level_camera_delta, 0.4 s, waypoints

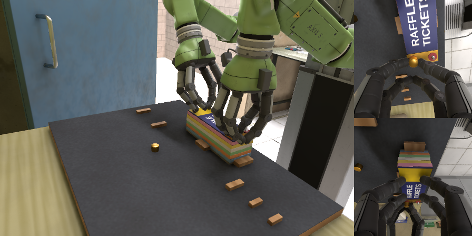R 81 237 578, 29 86 -42, 83 0 56, 24, tips 18 -20 147, 18 20 147, -18 20 147, -18 -20 147. L 133 241 452, 0 100 0, 94 0 34, 11, tips 18 14 146, 18 -13 146, -18 -6 145, -18 5 146. Base. Camera 1235, 2 43 90, 100 -6 0

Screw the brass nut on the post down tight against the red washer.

R501506501500500500505t501499500i500504502m500500500r500500500 L483501502499607501489t500489496i500515494m500514493r500486493 B500500500
